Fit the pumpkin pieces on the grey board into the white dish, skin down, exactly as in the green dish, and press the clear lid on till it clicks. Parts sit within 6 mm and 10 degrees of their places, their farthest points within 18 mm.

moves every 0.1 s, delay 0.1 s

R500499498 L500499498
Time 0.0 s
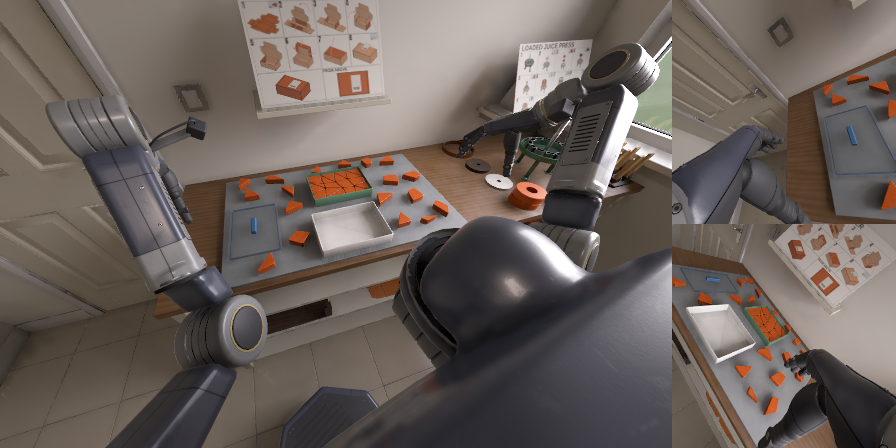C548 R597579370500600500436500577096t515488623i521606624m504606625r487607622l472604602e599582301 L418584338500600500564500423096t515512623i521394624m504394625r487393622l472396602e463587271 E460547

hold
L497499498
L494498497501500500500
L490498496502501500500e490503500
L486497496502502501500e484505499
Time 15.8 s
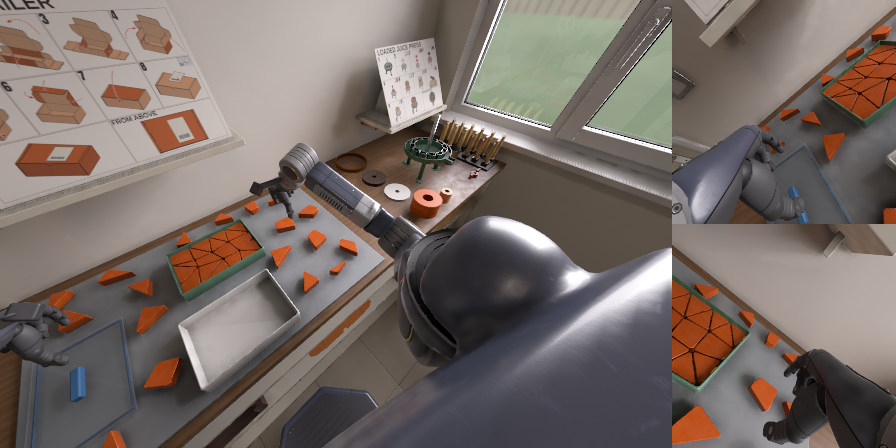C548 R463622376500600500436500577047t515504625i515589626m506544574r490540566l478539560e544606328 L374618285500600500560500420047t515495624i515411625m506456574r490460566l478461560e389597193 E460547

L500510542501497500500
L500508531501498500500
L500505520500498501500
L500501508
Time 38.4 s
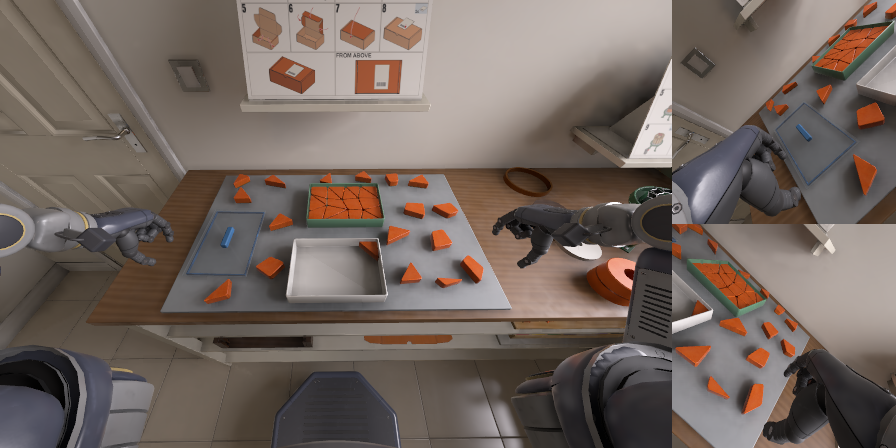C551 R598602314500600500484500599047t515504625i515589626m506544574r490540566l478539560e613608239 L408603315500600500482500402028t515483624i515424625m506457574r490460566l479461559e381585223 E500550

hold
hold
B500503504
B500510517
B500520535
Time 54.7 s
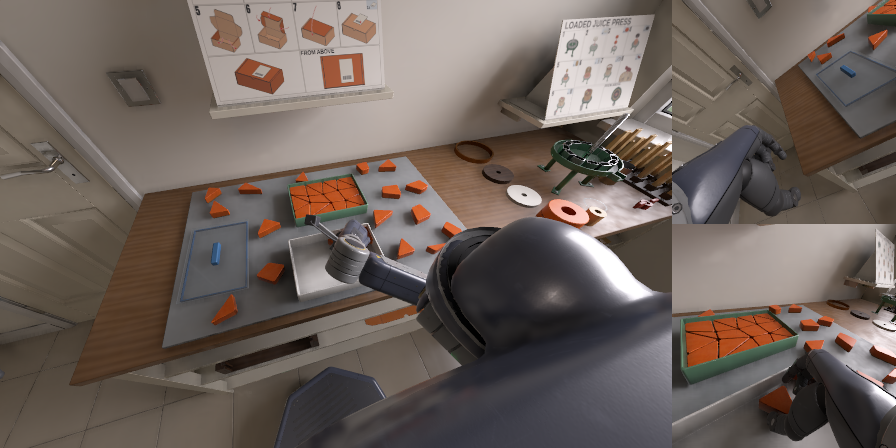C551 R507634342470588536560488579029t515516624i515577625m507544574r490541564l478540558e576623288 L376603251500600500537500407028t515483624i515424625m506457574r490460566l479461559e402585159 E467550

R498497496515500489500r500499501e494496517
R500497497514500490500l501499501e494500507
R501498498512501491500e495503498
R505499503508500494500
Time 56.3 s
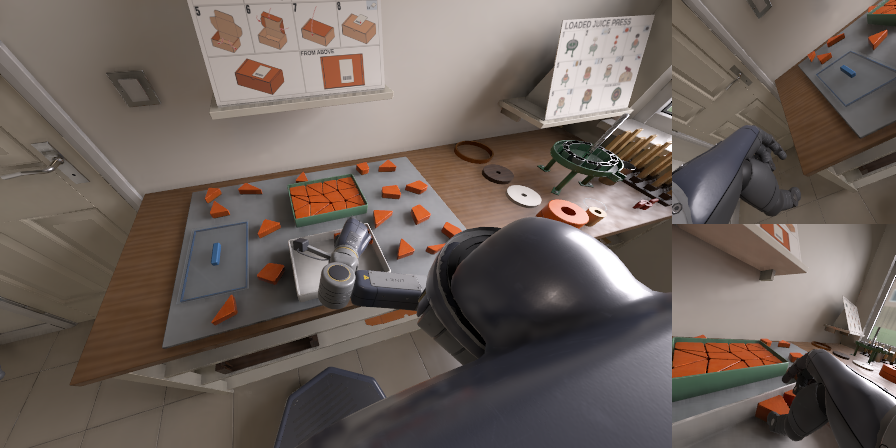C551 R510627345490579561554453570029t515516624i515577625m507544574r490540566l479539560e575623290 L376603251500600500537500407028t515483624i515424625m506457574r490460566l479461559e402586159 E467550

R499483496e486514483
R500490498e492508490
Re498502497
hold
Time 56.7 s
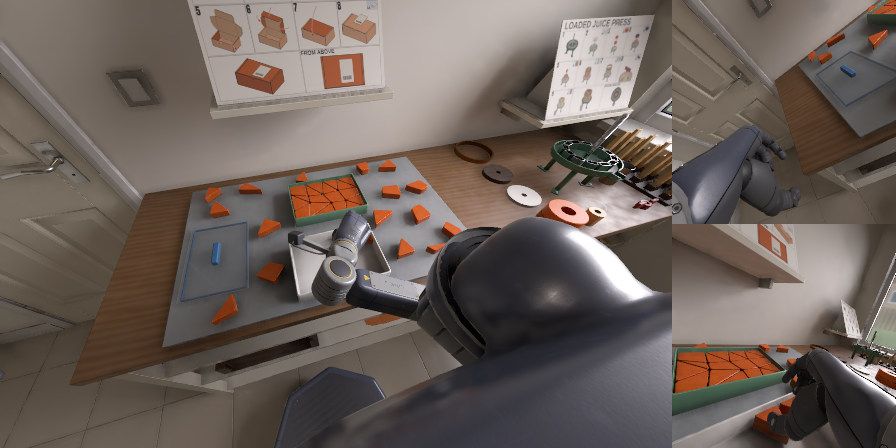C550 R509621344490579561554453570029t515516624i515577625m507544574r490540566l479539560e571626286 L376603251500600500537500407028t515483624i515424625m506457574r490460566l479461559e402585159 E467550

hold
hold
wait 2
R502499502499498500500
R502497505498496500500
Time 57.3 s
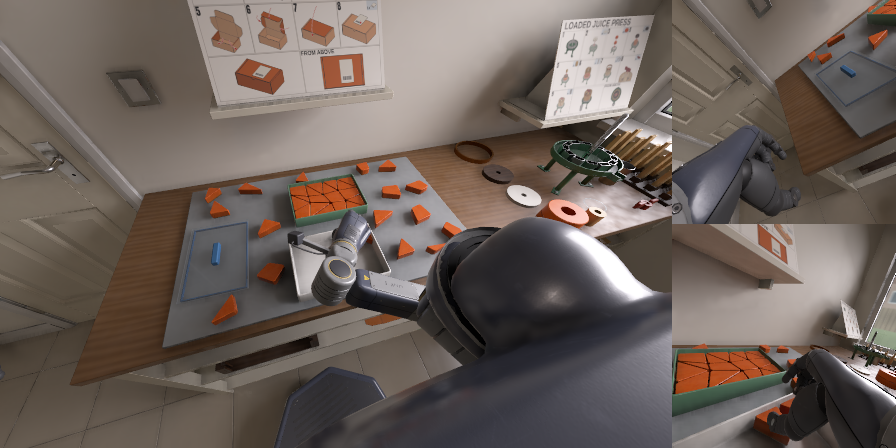C550 R509622344489579561554453570029t515516624i515577625m507544574r490540566l479539560e571626286 L376603251500600500537500407028t515483624i515424625m506457574r490460566l479461559e402586159 E467550

R503495510496493500500
R504493514494489499500
R505492515494487499500
R506492514494487498500
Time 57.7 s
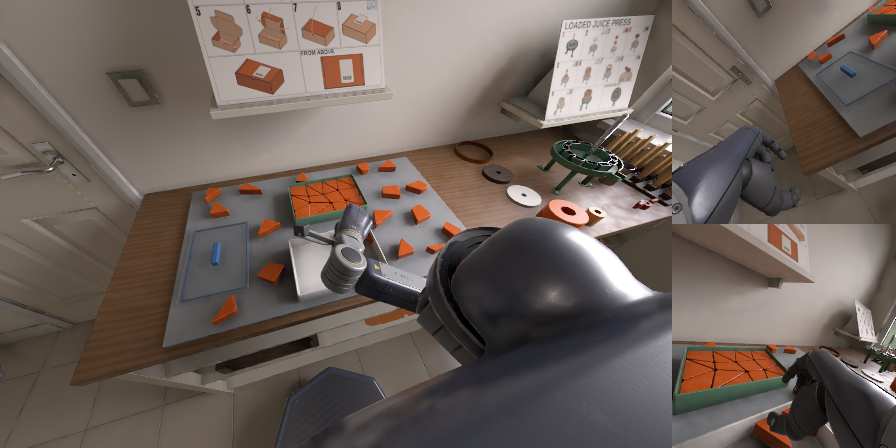C550 R509620348484582554545457578029t515516624i515577625m507544574r490540566l479539560e575624287 L376603251500600500537500407028t515483624i515424625m506457574r490460566l479461559e402586159 E467550

R507492513493487498500
R507491512493487498500
R508492510494487497500
R508492509494486496500
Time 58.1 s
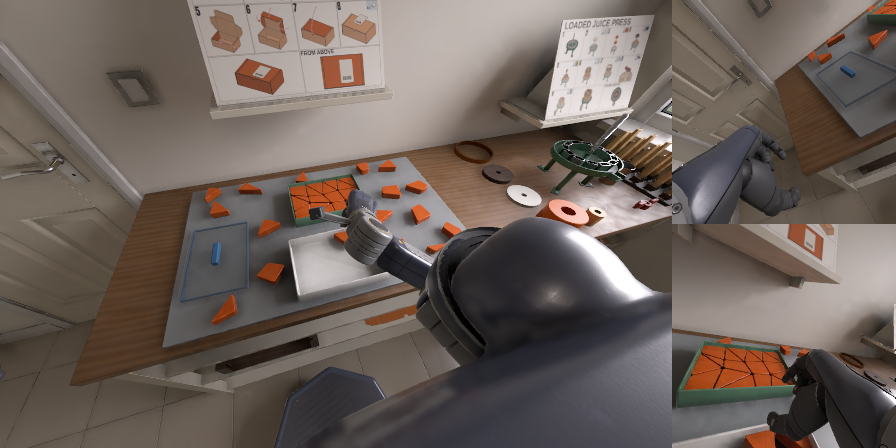C551 R512616354477589540525466591029t515516624i515577625m507544574r490540566l479539560e584617288 L376603251500600500537500407028t515483624i515424625m506457574r490460566l479461559e402586159 E467550

R509492509494486496500
R509492507494486496500
R510492505494486496500
R511492504494486495500
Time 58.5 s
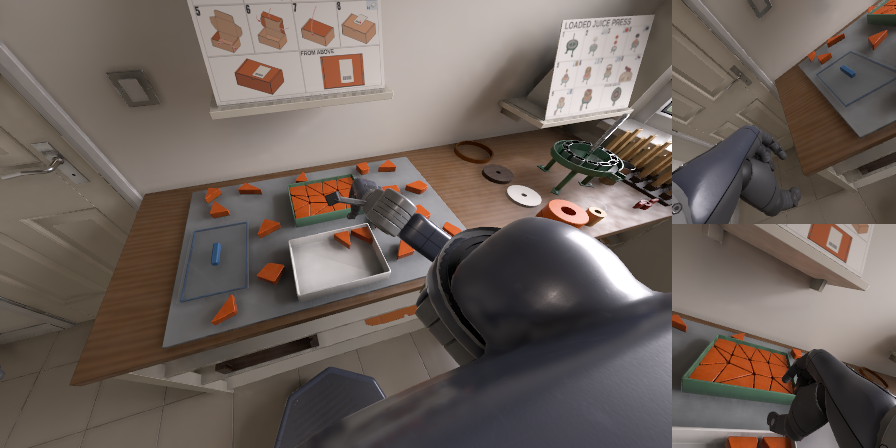C551 R515614357476593528506472596029t515516624i515577625m507544574r490540566l479539560e591611290 L376603251500600500537500407028t515483624i515424625m506457574r490460566l479461559e402586159 E467550

R512492502495485495500
R512492501495485495500
R513492499495485494500e517475501
R514492498496485493500e516475500
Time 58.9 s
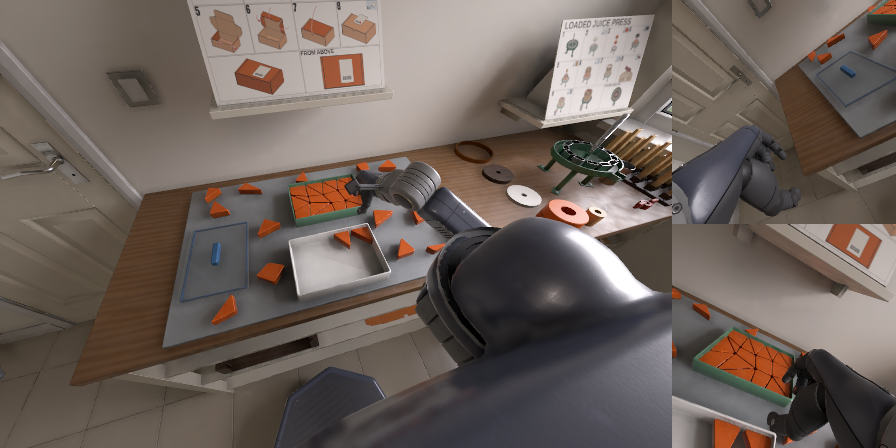C551 R521610358479597514479482596029t515516624i515577625m507544574r490540566l479539560e600598291 L376603251500600500537500407028t515483624i515424625m506457574r490460566l479461559e402586159 E467550

R516492496497485493500
R517492494497485493500
R518492492497484493500
R518492491497484493500
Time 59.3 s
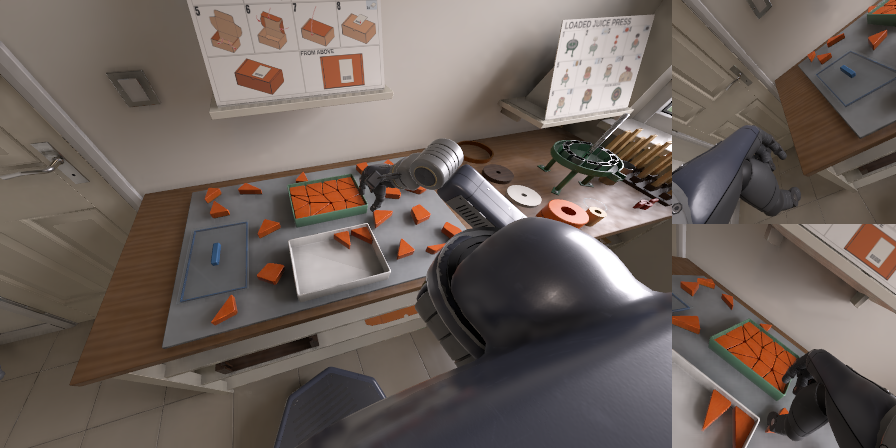C551 R528606356488599505456490589029t515516624i515577625m507544574r490540566l479539560e605590289 L376603251500600500537500407028t515483624i515424625m506457574r490460566l479461559e402586159 E467550

R518492490498484493500
R517493490499485493500
R513494492499489495500
R509496494499493496500
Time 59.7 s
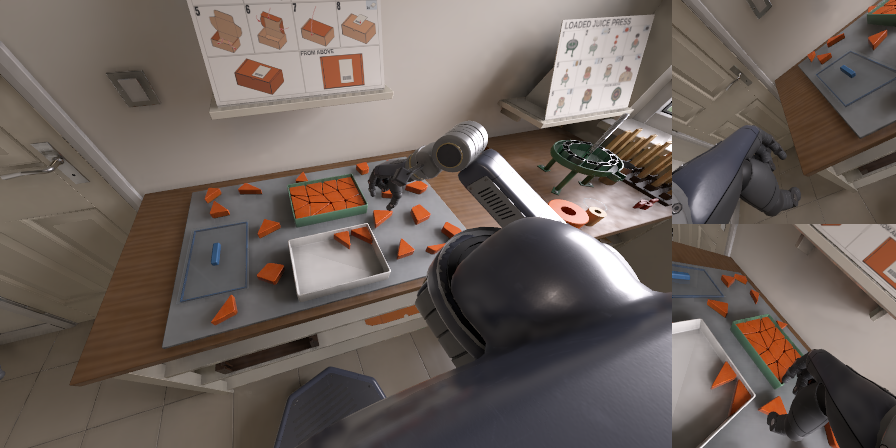C551 R535604352496600501438497579029t515516624i515577625m507544574r490540566l479539560e608586287 L376603251500600500537500407028t515483624i515424625m506457574r490460566l479461559e402586159 E467550

R505498497
hold
hold
B500501501
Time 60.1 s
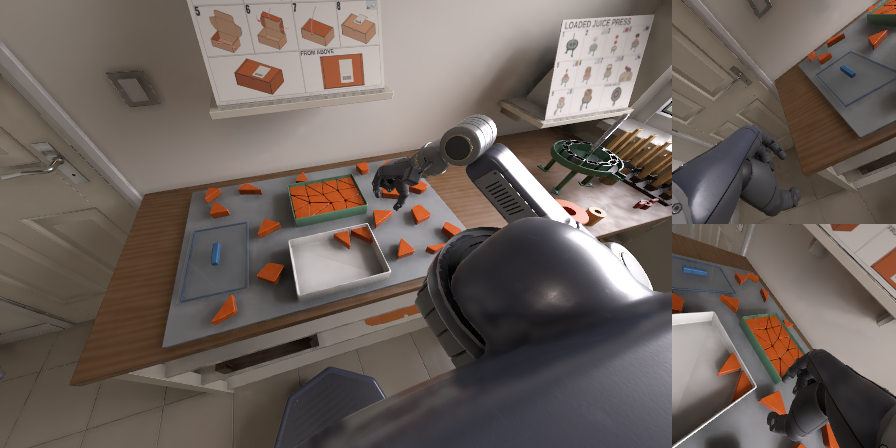C551 R537603351500600500433500575029t515516624i515577625m507544574r490540566l479539560e608585287 L376603251500600500537500407028t515483624i515424625m506457574r490460566l479461559e402586159 E467550

B503505510
B507514527
B511524544
B513532556
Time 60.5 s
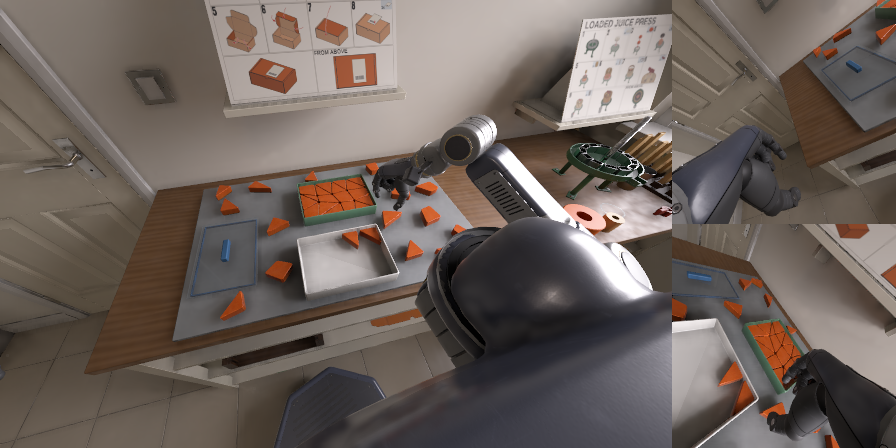C551 R536603351499600500434500575029t515516624i515577625m507544574r490540566l479539560e606585286 L375602251499600500537500407028t515483624i515424625m506457574r490460566l479461559e399586158 E467550

B515535561
B514534560
B512528552
B509520538
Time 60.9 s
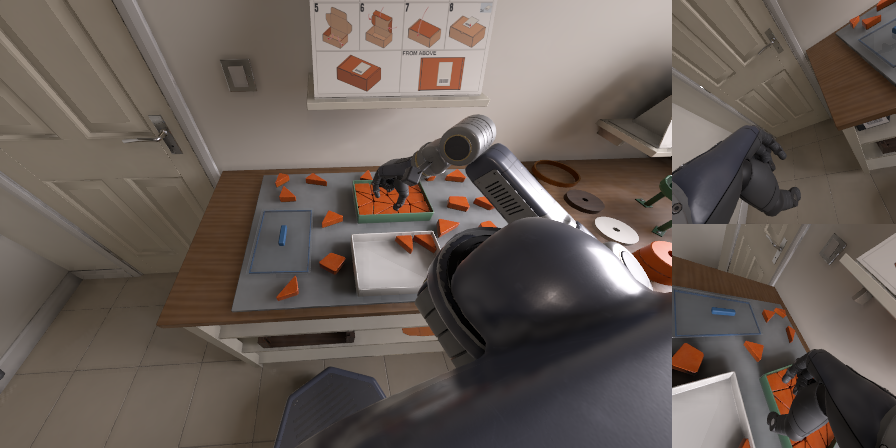C551 R538602351501600500434501575029t515516624i515577625m507544574r490540566l479539560e610585286 L376604251500600500537500407028t515483624i515424625m506457574r490460566l479461559e403586159 E468550

B505510520
hold
hold
hold
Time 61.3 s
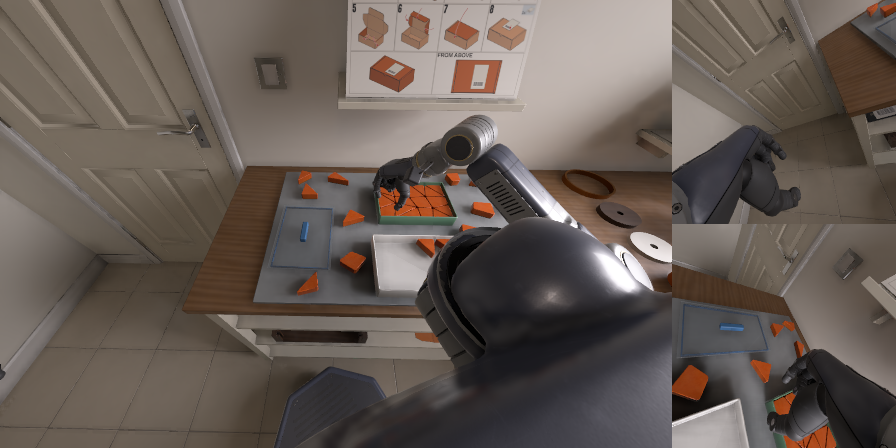C551 R538603351500600500434500575029t515516624i515577625m507544574r490540566l479539560e609585286 L376603251500600500537500407028t515483624i515424625m506457574r490460566l479461559e402586159 E467550

hold
hold
hold
hold
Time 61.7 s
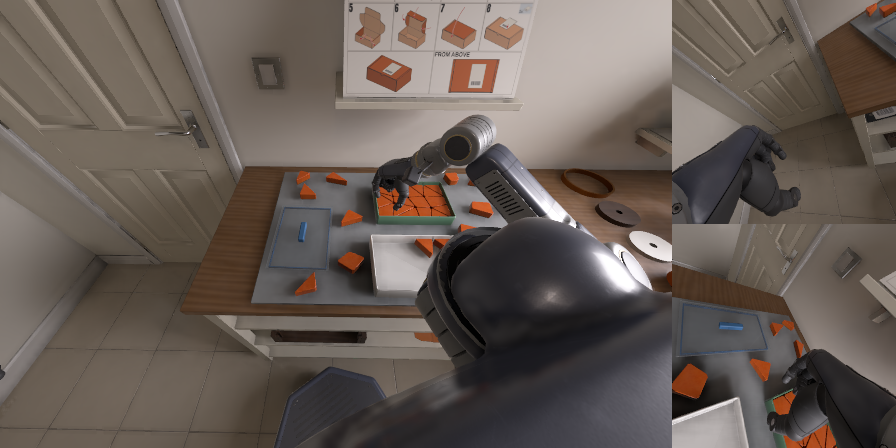C551 R537603351500600500434500575029t515516624i515577625m507544574r490540566l479539560e609585287 L376603251500600500537500407028t515483624i515424625m506457574r490460566l479461559e402586159 E467550

hold
hold
E489500
E464500
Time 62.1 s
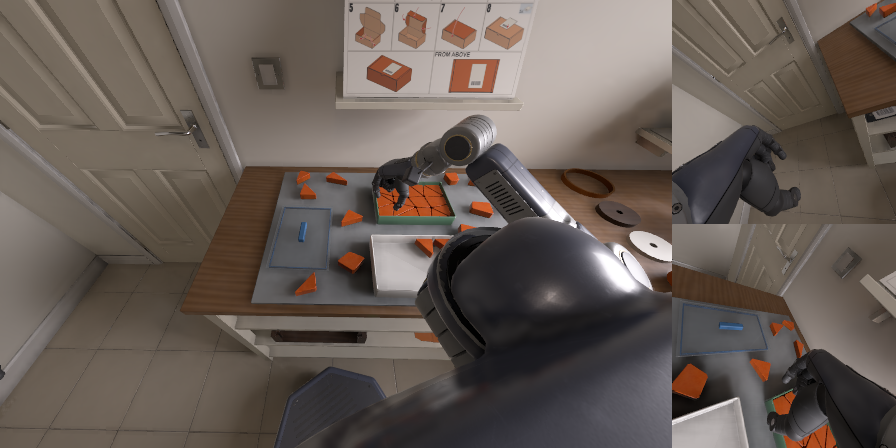C551 R537603351500600500433500575029t515516624i515577625m507544574r490540566l479539560e608585287 L376603251500600500537500407028t515483624i515424625m506457574r490460566l479461559e402586158 E467550

E433500
E410500
E405500
E421500
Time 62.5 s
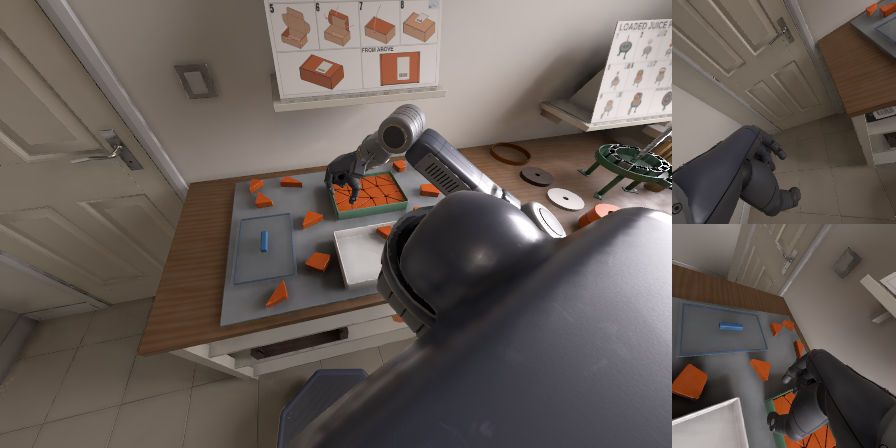C551 R501603356500600500415500553029t515516624i515577625m507544574r490540566l479539560e587585314 L374603215500600500562500421028t515483624i515424625m506457574r490460566l479461559e425586133 E451550

hold
hold
hold
hold
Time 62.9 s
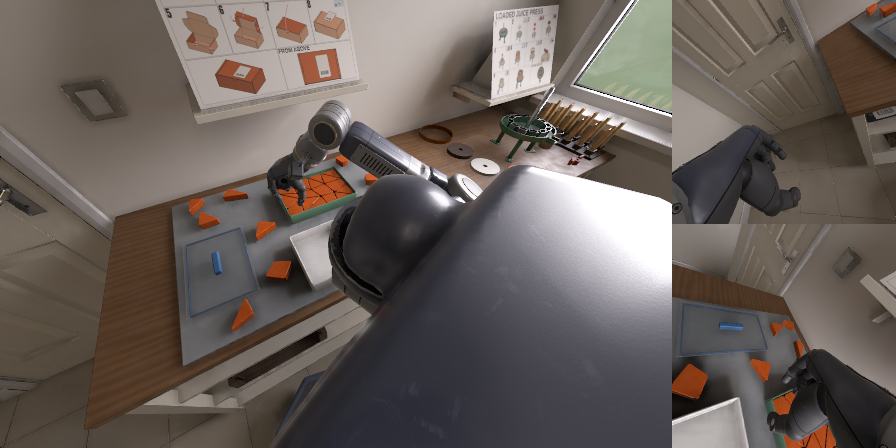C550 R473603352500600500406500534029t515516624i515577625m507544574r490540566l479539560e567585330 L379603187500600500577500436028t515483624i515424625m506457574r490460566l479461559e446586119 E439550

hold
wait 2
R496501500500503500500t500494500i500506500
R491503501500506500500t500486500i500514500
R483505502500510500500t500486500i500514500
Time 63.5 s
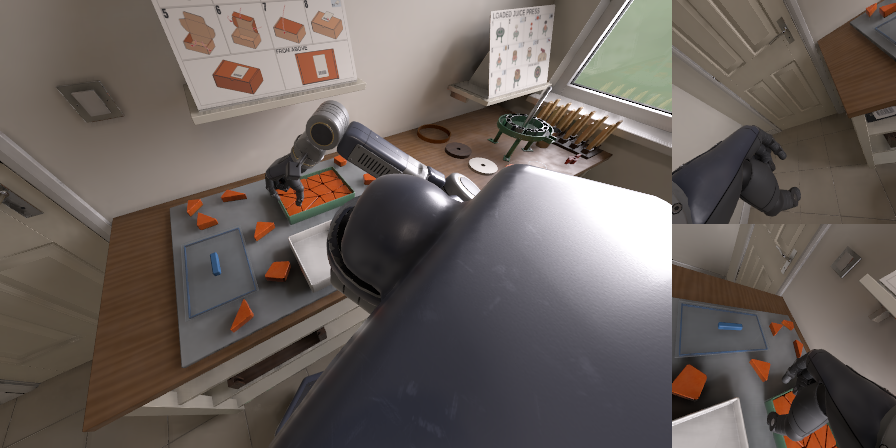C550 R471603353500600500407500536034t515513624i515580625m507544574r490540566l479539560e565584332 L379603187500600500577500437028t515483624i515424625m506457574r490460566l479461559e447586118 E439550

R477506503500515500500
R473508503500518500500
R471509503501518500500
R471509503501518500500
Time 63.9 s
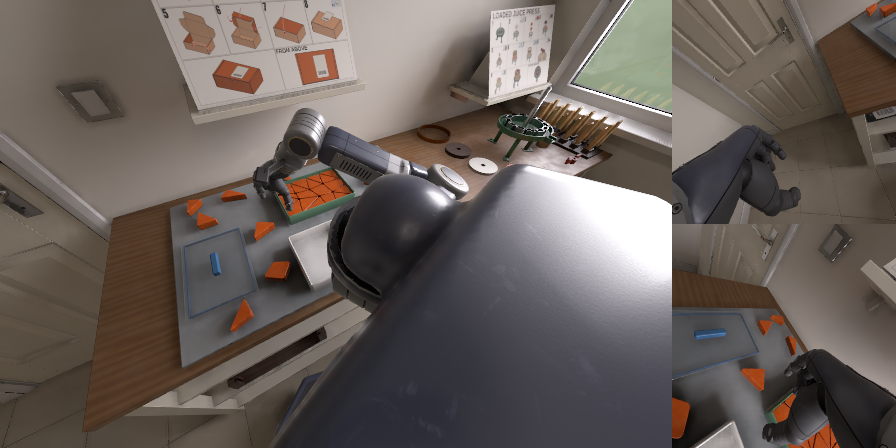C550 R461607354500600499417501556052t515501624i515592625m507544574r490540566l479539560e554583340 L379603187500600500577500437028t515483624i515424625m506457574r490460566l479461559e447586118 E439550

R471508504500519501500e465494519
R472508504500519501500
R472508504501519500500
R471508503501519500500
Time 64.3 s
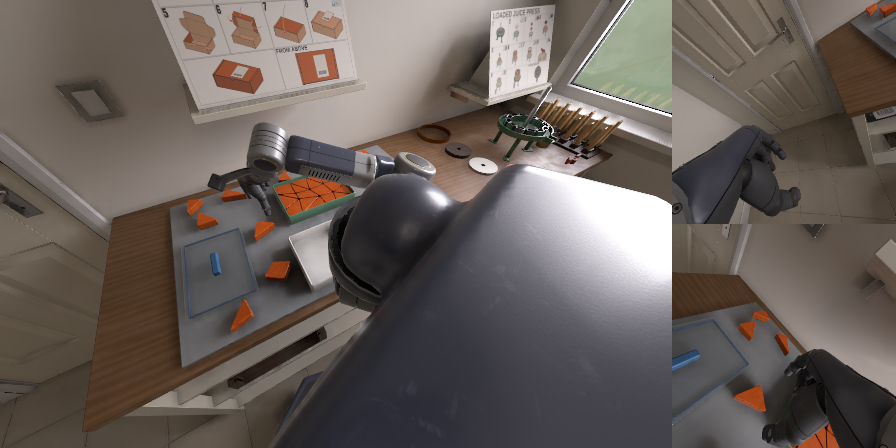C551 R449610356500600500434500575052t515501624i515592625m507544574r490540566l479539560e542581346 L380603187500600500577500437028t515483624i515424625m506457574r490460566l479461559e447586118 E439550

R471509503500519500500
R471509503500519501500
R471508504500518501500e457497503
R472508504500518500500e456496500
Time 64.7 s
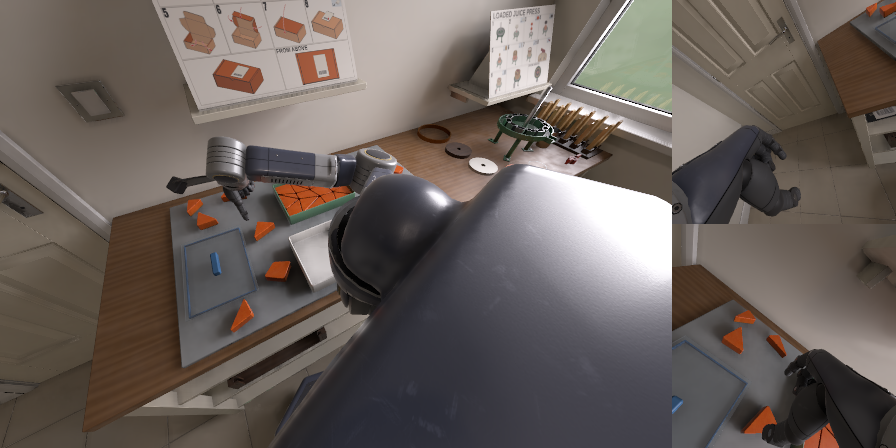C551 R436614358500600500458500591052t515501624i515592625m507544574r490540566l479539560e523581350 L380603187500600500577500437028t515483624i515424625m506457574r490460566l479461559e447586118 E439550

R472508504501519500500e455497497
R472507503501519500500
R472506504500518500500
R471505504500518500500
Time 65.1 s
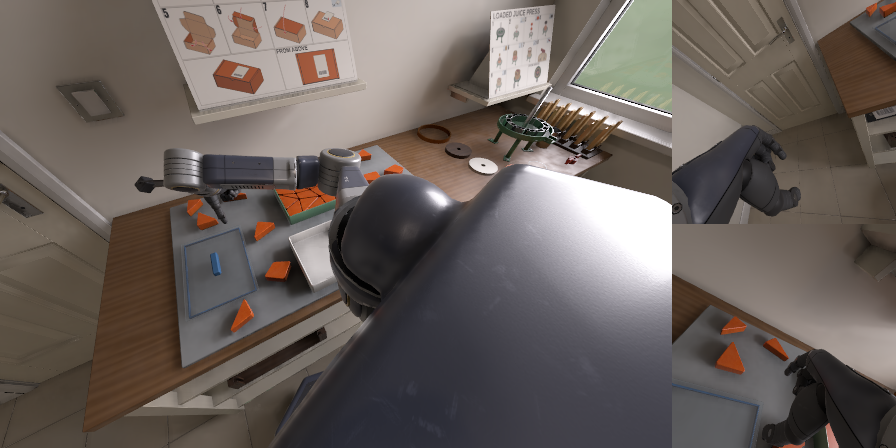C551 R423618360500600500485500599052t515501624i515592625m507544574r490540566l479539560e504580350 L380603187500600500577500437028t515483624i515424625m506457574r490460566l479461559e448586118 E439550

R471505504500518500500
R471505504501519501500
R472507504501519501500
R473510504500517500500e459491476
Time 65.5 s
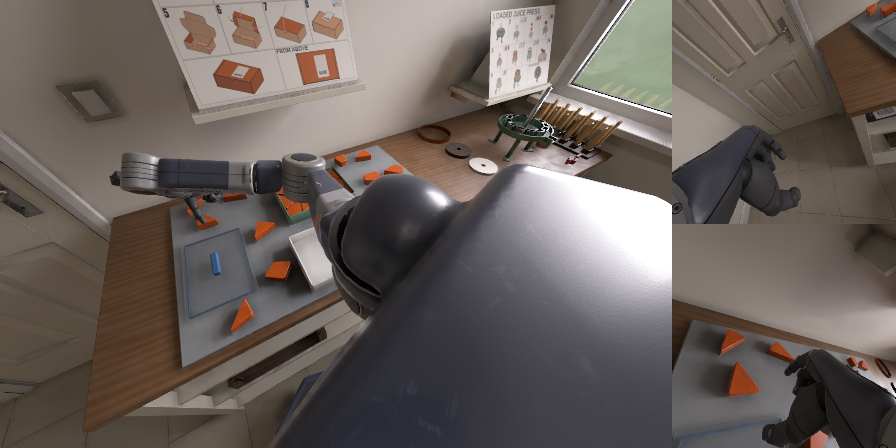C551 R410620362500600500513500599052t515501624i515592625m507544574r490540566l479539560e485579343 L380603187500600500577500437028t515483624i515424625m506457574r490460566l479461559e448586118 E439550

R475511504500516500500
R482509504501513501500
R490507502501508501500
R497503502500504500500
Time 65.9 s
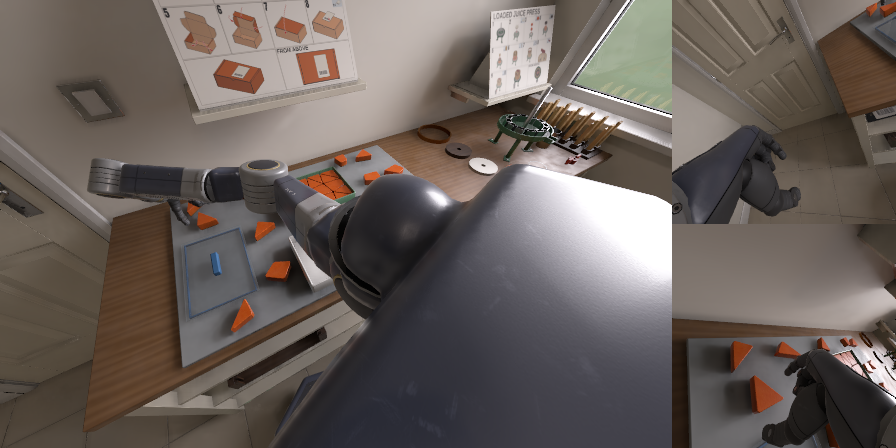C550 R399625364500600500536500593052t515501624i515592625m507544574r490540566l479539560e468576333 L380603187500600500577500437028t515483624i515424625m506457574r490460566l479461559e448586118 E439550

R500501501
hold
hold
hold
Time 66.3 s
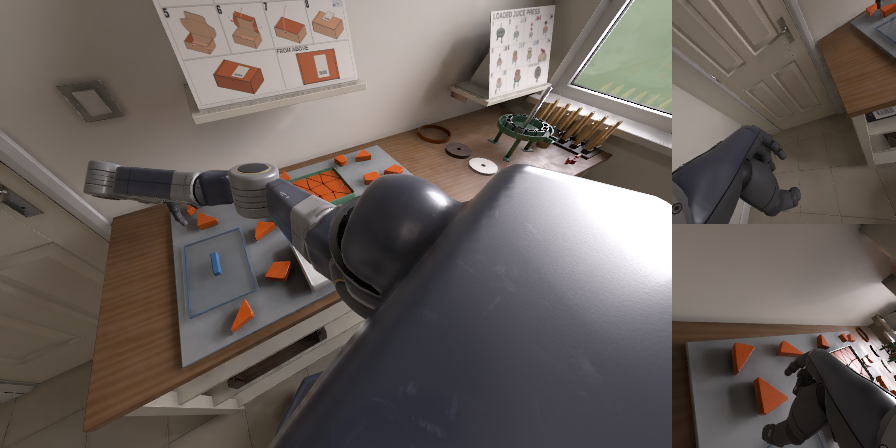C550 R398626364500600500539500592052t515501624i515592625m507544574r490540566l479539560e466575330 L380603187500600500577500437028t515483624i515424625m506457574r490460566l479461559e448586118 E439550

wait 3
R502499500
hold
R502499500
hold
hold
R502506500t500506500i500495500
R503513501
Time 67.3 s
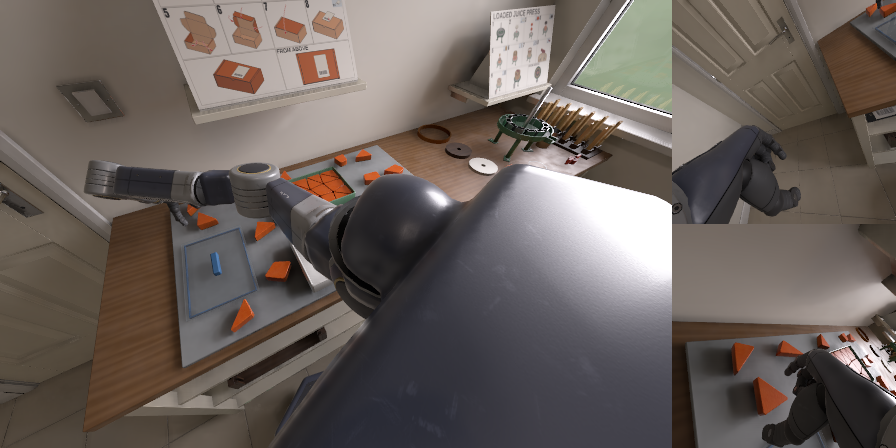C550 R398627364500600500539500592050t515502624i515591625m507544574r490540566l479539560e466576330 L380603187500600500577500437028t515483624i515424625m506457574r490460566l479461559e448586118 E439550

R503519501
R503520501t500505500i500495500
R502515500t500505500
R502509500i500495500
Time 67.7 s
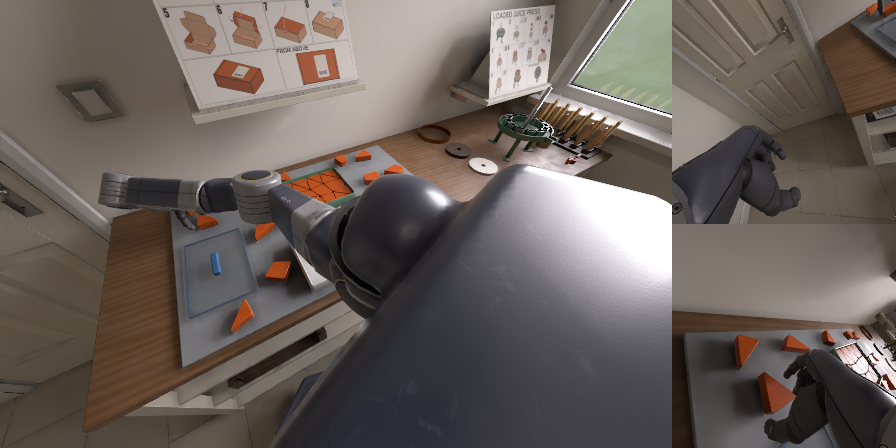C550 R399634364500600500539500592041t515508624i515585625m507544574r490540566l479539560e466579330 L380603187500600500577500437028t515483624i515424625m506457574r490460566l479461559e448586118 E439550

R501504499500499501500t500504500i500495500
Rt500504500i500495500
Ri500495500
Rt500504500i500495500
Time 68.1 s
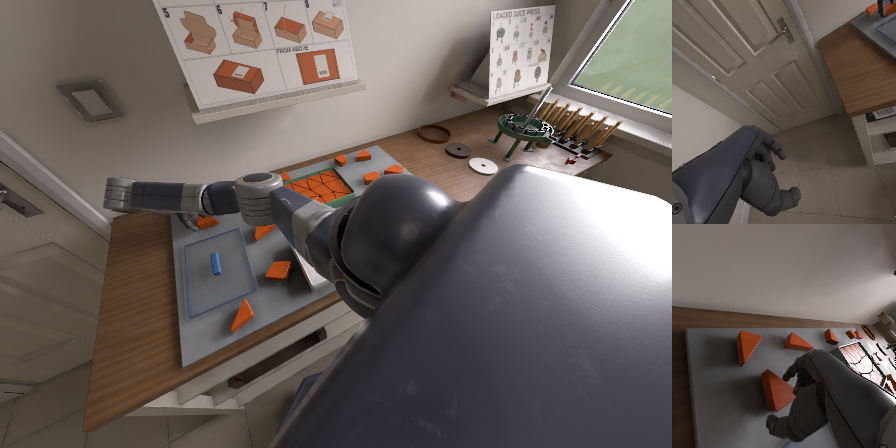C550 R399636364500600500538500592032t515514624i515578625m507544574r490540566l479539560e467581330 L380603187500600500577500437028t515483624i515424625m506457574r490460566l479461559e448586118 E439550

Rt500504500i500495500
Rt500504500i500495500
Rt500504500i500494500
Rt501503500i501496500
Rt501507499i501493499m500500498r500500498l500501498
Rt501512498i502489497m500500497r500500497l501500497
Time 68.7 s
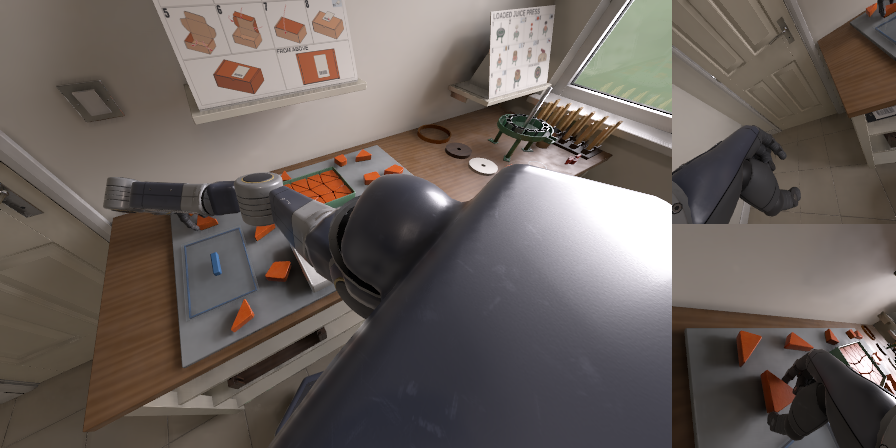C550 R399636364500600500538500592028t515516624i515574626m507544574r490540566l479539560e467581330 L380603187500600500577500437028t515483624i515424625m506457574r490460566l479461559e448586118 E439550

Rm500500497l501500497
R501498501t500513498i501488498m500500497r500500497l501500497
R501494500m500500497r500500497
R502488500501500500500t501513498m500500497l500500498
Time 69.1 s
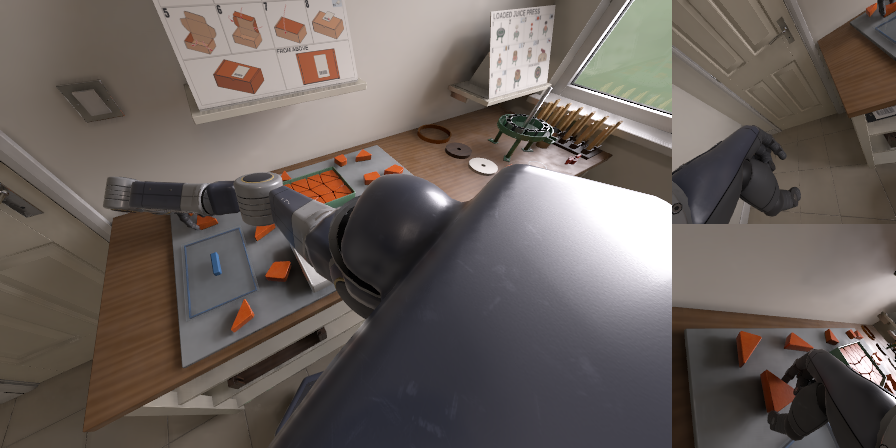C550 R399636364500600500539500592026t515518624i515573625m507544570r490540562l479539556e467580330 L380603187500600500577500437028t515483624i515424625m506457574r490460566l479461559e448586118 E439550

R502478500503500501500m500500497r500500497l500500498
R502471499505500503500
R502472499505500503500t501512498m500500497r500501497l500501498
R502479500504500502500e502490505
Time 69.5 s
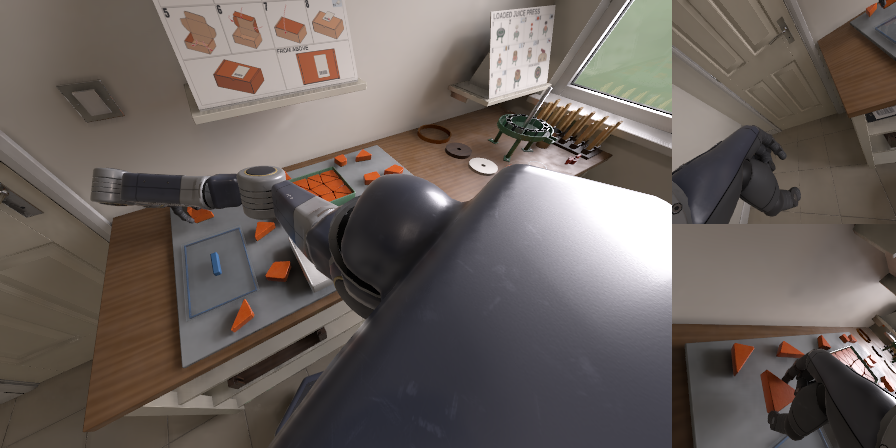C550 R399625364497600506539496592026t515518624i515573626m507544566r490540559l479540553e469577332 L380603187500600500577500437028t515483624i515424625m506457574r490460566l479461559e448586118 E439550

R501488500m500500497l500501498
Ri501487497m500501498r499501499
hold
hold
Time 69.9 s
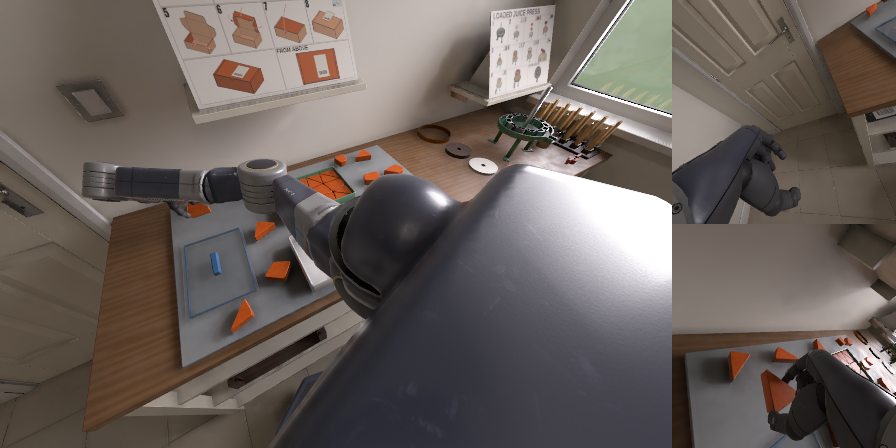C550 R399622364496600508539494592026t515518624i514573625m507545563r490541557l479541552e469575333 L380603187500600500577500437028t515483624i515424625m506457574r490460566l479461559e448586118 E439550

R504499499500497500500i502488498r500501499l500501499
R508498499500494500500
R514498499500489500500
R518498497499485500500
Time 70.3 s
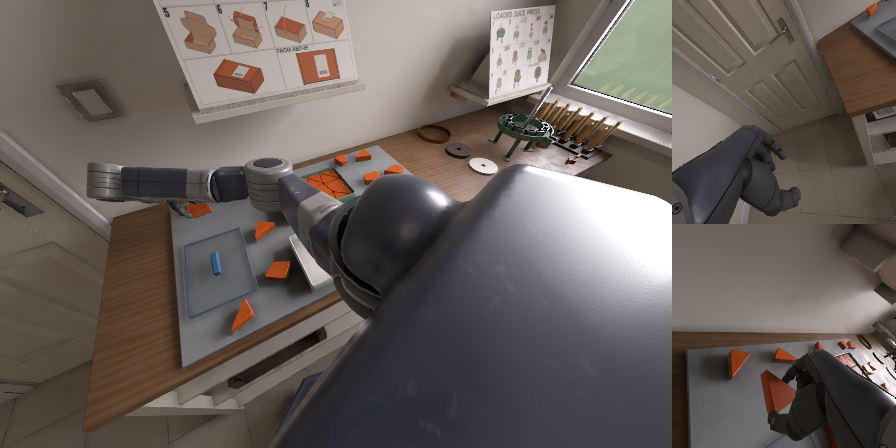C550 R402621364496600508530494595027t515518624i515573625m507545563r490542556l478542551e475577337 L380603187500600500577500437028t515483624i515424625m506457574r490460566l479461559e448586118 E439550

R521499496499483500500
R521499496500481500500
R521499496500481500500e536503517
R521499496499481500500
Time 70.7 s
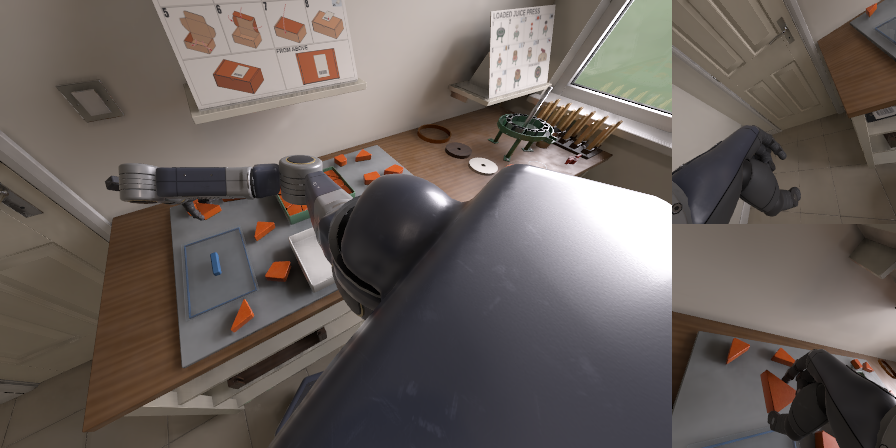C551 R409621362494600506506494600027t515518624i515573625m507545563r490542556l478542551e486580343 L380603187500600500577500437028t515483624i515424625m506457574r490460566l479461559e448586118 E439550

R521500497499481499500
R521500497499481499500
R521499496499481499500
R521499496500481500500e536501506
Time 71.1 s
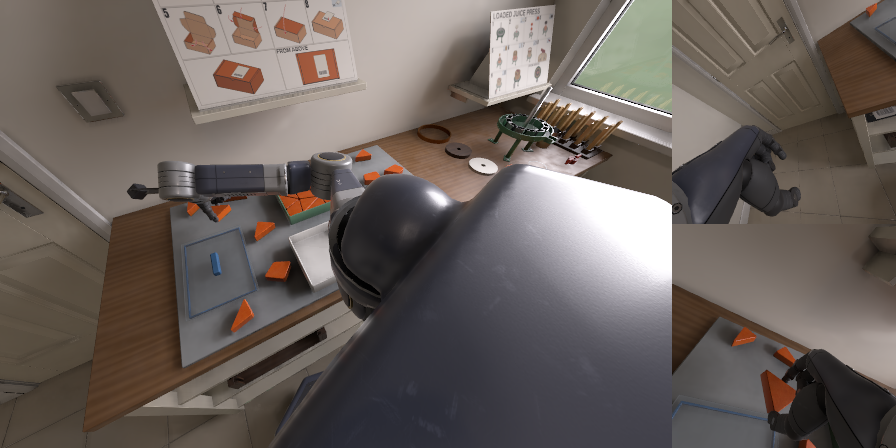C551 R419621360494600503474496596027t515518624i515573625m507545563r490542556l478542551e506582349 L380603187500600500577500437028t515483624i515424625m506457574r490460566l479461559e448586118 E439550

R520499496500482500500
R520499496500482500500
R521500496499481499500
R521500497499481499500
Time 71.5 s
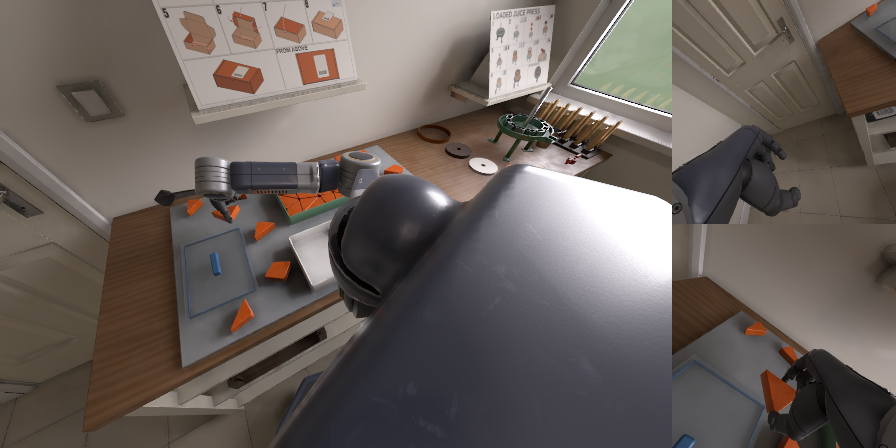C551 R426621358494600502451495587027t515518624i515573625m507545563r490542556l478542551e518582350 L380603187500600500577500437028t515483624i515424625m506457574r490460566l479461559e448586118 E439550

R521499497500481500500e536498497
R520499496500481500500
R520499496500481500500
R520500496500481500500
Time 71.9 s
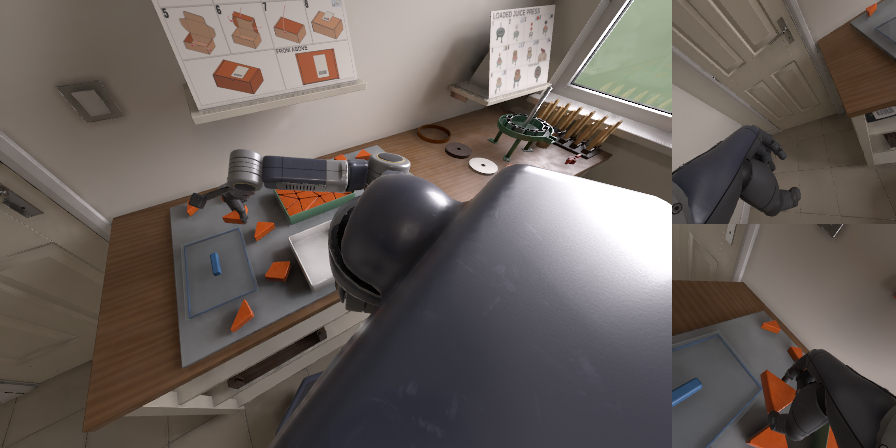C551 R435621356494600500428496569027t515518624i515573625m507545563r490542556l478542551e533582349 L380603187500600500577500437028t515483624i515424625m506457574r490460566l479461559e447586118 E439550

R521500496500481499500
R521499496500481499500
R521499496500481499500
R521500496500481500500e522494491
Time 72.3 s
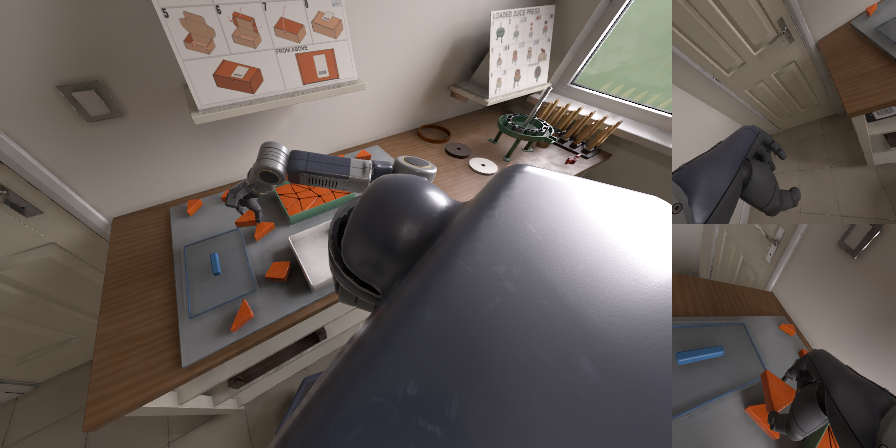C551 R443621355496600498411497546027t515518624i515573625m507545563r490542556l478542551e546582345 L380603187500600500577500437028t515483624i515424625m506457574r490460566l479461559e447586118 E439550

R520500496500481500500e521496491
R520499496500481499500
R520499496500481499500
R521499496501481500500
